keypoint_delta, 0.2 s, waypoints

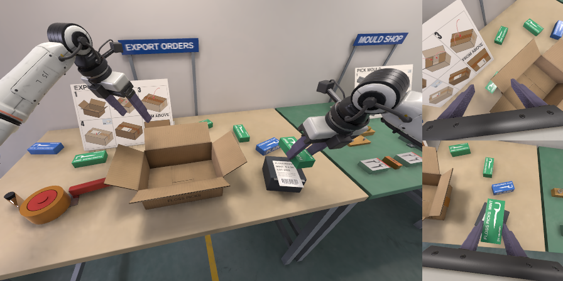R 273 347 381, -6 92 39, 99 0 16, 51. L -269 289 519, 16 92 35, 91 0 -41, 104. Base. Head 4 38. Camera 1372, 0 61 79, 100 0 0

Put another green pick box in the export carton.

R501501500504500501495500500 L500500500500500501500500501 B559499463 E500499
